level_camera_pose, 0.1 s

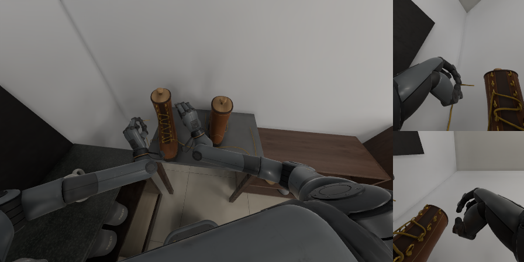R -86 392 480, -56 -10 82, 1 -99 -11, 3, tips 17 32 108, 25 60 109, 6 44 75, -13 40 66. L -257 432 429, -1 2 100, 53 85 -1, 0, tips 16 -40 108, 24 -50 109, 6 -45 65, -13 -42 58. Base. Camera 628, 0 76 65, 100 0 0
R479598370444490582501401489003t500500500i500500500m500500500r500500500 L436608357499502600553585499000t500500500i500500500m500500500r500500500 B500500500

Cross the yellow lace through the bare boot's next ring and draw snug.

R478602373444491582501401489003 L440608358491507599563577500000t501495497i499504497
